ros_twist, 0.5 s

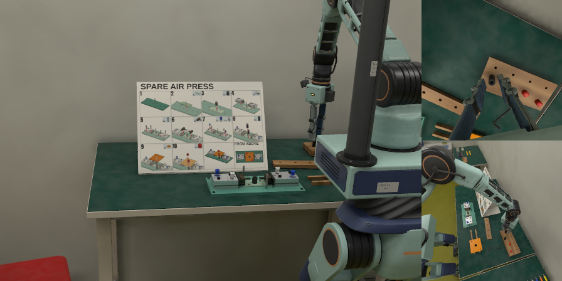R 589 -21 73, 0 0 -100, 62 -78 0, 30. Base. Camera -1107 630 649, 93 -15 -33, -15 -99 3

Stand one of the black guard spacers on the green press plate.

twist: {linear: {x: 0.000, y: 0.000, z: 0.000}, angular: {x: 0.00, y: 0.00, z: 0.00}}
gripper: {position: 0.001}
cmd_vel: {linear: {x: 0.000, y: 0.000}, angular: {z: 0.000}}
